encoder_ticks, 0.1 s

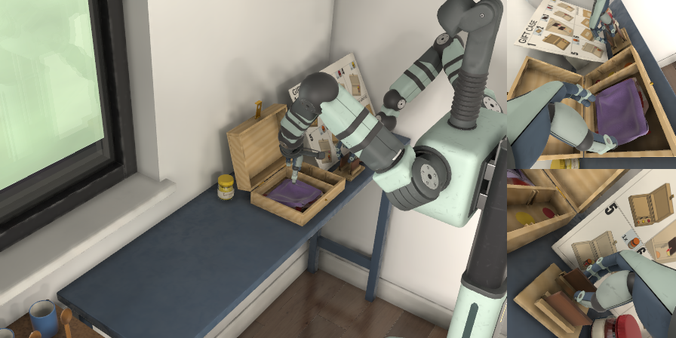R joints 122 48 27 126 24 40 -35, 470 -240 46, 9 1 -100, 100 2 9, 20, tips 13 23 105, 20 56 106, 5 56 105, -9 34 56. L joints 136 16 22 113 -5 -8 -59, 476 61 132, -1 1 -100, -48 88 1, 62, tips 12 -2 104, 20 -76 105, 5 -77 105, -9 -34 55. Torso joints 710. Base. Camera -331 1379 1119, 50 -68 -54, -80 -60 2
3440,2592,2350,3486,2320,2500,1651,20,13,23,105,20,56,106,5,56,105,-9,34,56,3590,2228,2301,3328,1993,1959,1382,62,12,-2,104,20,-76,105,5,-77,105,-9,-34,55,710,0,0,2048

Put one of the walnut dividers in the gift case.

3440,2592,2350,3486,2320,2500,1651,17,13,26,105,20,53,106,5,54,105,-9,34,56,3590,2228,2301,3328,1993,1958,1382,62,12,-3,104,20,-75,105,5,-77,105,-9,-34,55,710,0,0,2048
